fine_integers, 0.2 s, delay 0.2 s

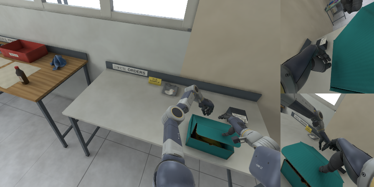R 525 -37 254, 39 28 -87, 84 29 47, 80, tips 15 0 124, 21 95 125, 4 94 125, -13 95 122, -28 95 107. L 689 20 158, -3 -19 -98, -35 92 -17, 3, tips 15 -38 124, 21 -56 126, 4 -56 125, -13 -57 122, -27 -59 109. Base. Camera -106 276 923, 72 22 -66, 32 -95 4
52491,-3676,25389,16369,23771,7003,7970,1544,-31,12444,2097,9451,12507,396,9429,12546,-1265,9508,12180,-2759,9513,10697,68930,1954,15785,5390,-30197,2857,309,1516,-3782,12438,2116,-5586,12565,401,-5595,12507,-1272,-5650,12158,-2732,-5858,10902,0,0,0

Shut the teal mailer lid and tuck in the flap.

52516,-3637,25345,16339,23765,7025,7963,1390,-47,12439,2102,9471,12555,401,9360,12541,-1259,9529,12171,-2776,9589,10665,68460,1388,13227,5415,-30212,2865,309,1537,-3774,12394,2115,-5549,12552,415,-5639,12423,-1271,-5669,12161,-2742,-5874,10903,-9,3,0
